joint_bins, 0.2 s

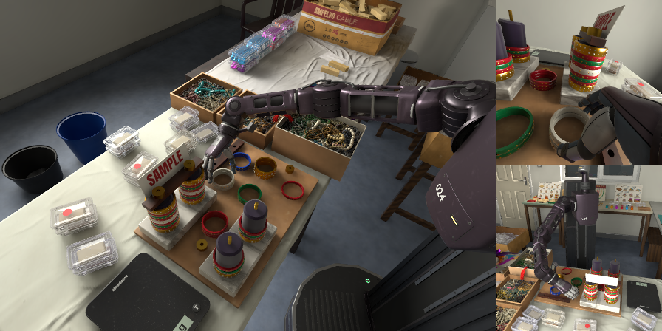R joints 58 40 -66 42 123 -64 -49, 565 -233 39, -25 42 -87, 79 60 6, 65, tips 16 4 104, 18 85 106, 3 77 105, -11 85 102, -24 84 88. Torso joints 639. Base. Camera 497 326 693, -1 -68 -73, -99 -7 8

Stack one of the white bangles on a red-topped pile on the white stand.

128 128 128 128 128 128 128 158 128 128 128 128 128 128 128 127 128 128 128 128 128 128 128 128 128 128 128
